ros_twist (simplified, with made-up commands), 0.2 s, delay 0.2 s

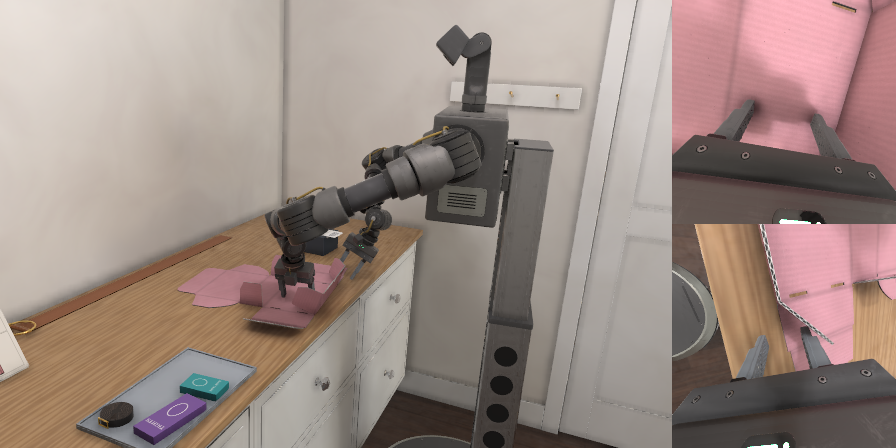R 409 -129 36, 45 18 -88, 89 1 45, 46. L 505 75 17, 1 -34 -94, -100 -1 0, 80. Base. Camera -19 1547 708, 26 -92 -28, -96 -28 4

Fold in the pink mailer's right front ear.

right_twist: {linear: {x: 0.004, y: 0.140, z: 0.005}, angular: {x: 0.00, y: 0.00, z: 0.00}}
right_gripper: {position: 0.030}
left_twist: {linear: {x: 0.000, y: 0.000, z: 0.000}, angular: {x: 0.00, y: 0.00, z: 0.00}}
left_gripper: {position: 0.080}
cmd_vel: {linear: {x: 0.000, y: 0.000}, angular: {z: 0.00}}
